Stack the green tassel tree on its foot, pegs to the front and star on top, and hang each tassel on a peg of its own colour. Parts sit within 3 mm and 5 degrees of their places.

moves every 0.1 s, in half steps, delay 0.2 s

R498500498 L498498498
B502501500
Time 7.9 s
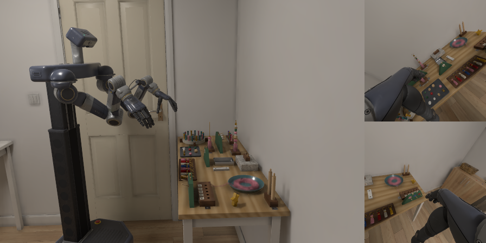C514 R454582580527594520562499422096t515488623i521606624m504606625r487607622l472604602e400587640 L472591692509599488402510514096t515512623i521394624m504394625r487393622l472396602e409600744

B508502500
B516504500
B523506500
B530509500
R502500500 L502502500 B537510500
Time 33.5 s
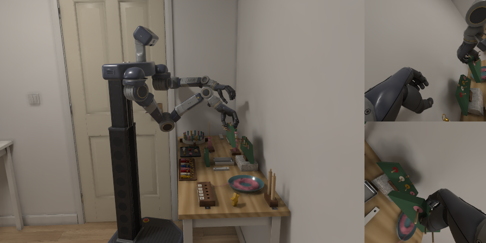C514 R569602622505589456600498507015t516532624i521562625m505562625r487561622l472559609e477595649 L574576694538582457445557561031t515477625i521430625m504431625r487430622l473427609e481554780

R573496554e546450501
R567506545e544454495
R549512531
R530512519
R514506508
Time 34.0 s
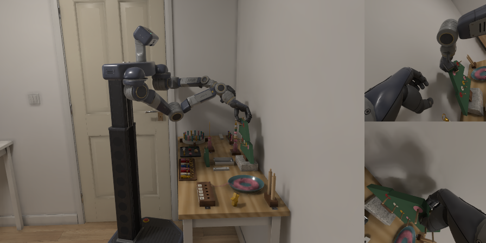C514 R590601638505589455600498508015t516532624i521562625m505562625r487561622l472559609e490582649 L574576694538582457445557561031t515477625i521430625m504431625r487430622l473427609e480554780

hold
hold
hold
hold
hold
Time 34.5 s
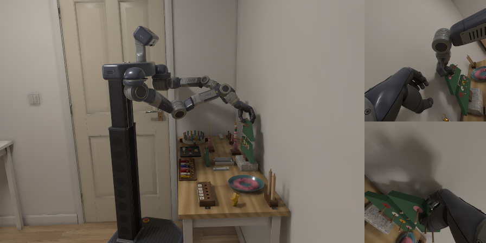C514 R593602640506589456600498508015t516532624i521562625m505562625r487561622l472559609e491581649 L573576694538582457445557561031t515477625i521430625m504431625r487430622l473427609e480554781

hold
R496498496
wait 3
R498500500500500502500
R498500500502500504500t498521492
R498500498502498506500
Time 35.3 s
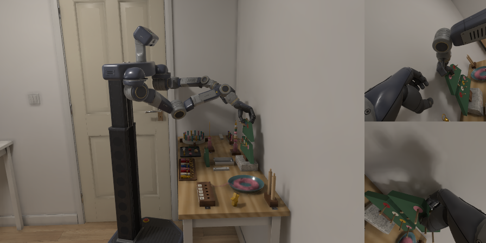C514 R593603640505589456600499508015t516532624i521562625m505562625r487561622l472559609e491580649 L573576694538582457445557561031t515477625i521430625m504431625r487430622l473427609e480554780

R496504498502498508500
R496506498
R496508498502500502500
R496512498
R498512498
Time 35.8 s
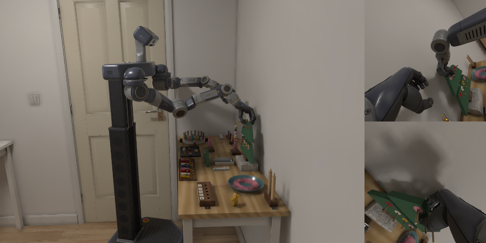C514 R593604640501590457600503509015t515532624i521562625m505562625r487561622l472559609e493579648 L574576694538582457445557561031t515477625i521430625m504431625r487430622l473427609e480554780

R498510498
R496508498
R496504498
hold
hold
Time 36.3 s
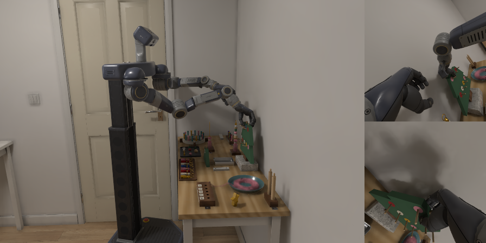C514 R593608640501591458600503509015t515532624i521562625m505562625r487561622l472559609e492580647 L573576694538582457445557561031t515477625i521430625m504431625r487430622l473427609e480554781

Rt499511497i500494498m500497499r500498499
Rt501500500i500499500m500499500r500499500
Rt500499500i500502500m500502500r500502500l500502500
Rt500498500i500503500m500503500r500503500l500503500
Rt499497500i500504500m500504500r500505500l500505500
Rt499493500i500506500m500507500r500508500l499511500
Rm500505500l500509500
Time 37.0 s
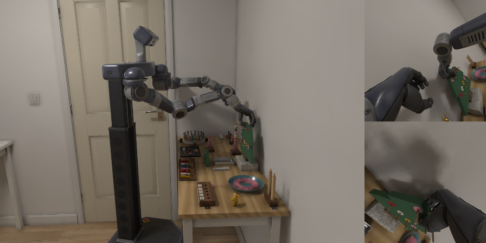C514 R593608640501591458600503509021t516529625i521565625m504565625r487564622l472562609e492580647 L573576694538582457445557561031t515477625i521430625m504431625r487430622l473427609e480555780

Rt500496500l501508500
Rt500499500
hold
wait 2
R496490500
R496478502
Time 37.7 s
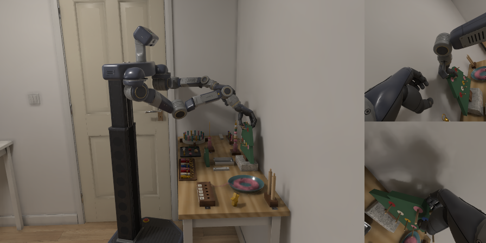C514 R593608640501591457600503509032t515523625i521570626m504570626r487571622l473572609e492580647 L573576694538582457445557561031t515477625i521430625m504431625r487430622l473427609e480554780

R496458506502500500500
R492444510504500500500m500501500
R478440516514500500500
R462444521524502501500
R438466521536502503500e471498533
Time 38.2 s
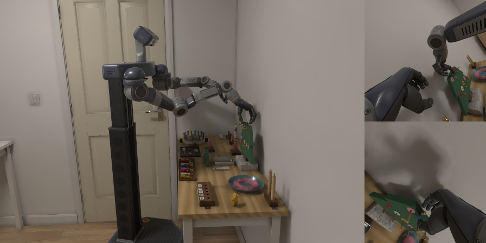C514 R590595643501594465600503509032t515523625i521570626m504571626r487571622l473572609e493576650 L574576694538582457445557561031t515477625i521430625m504431625r487430622l473427609e480554780

R420494520544502503500e453518537
R410524514548504503500e443538529
R408546506548504503500e436550519
R410558496548502503500e434554511
R412564490548502503500
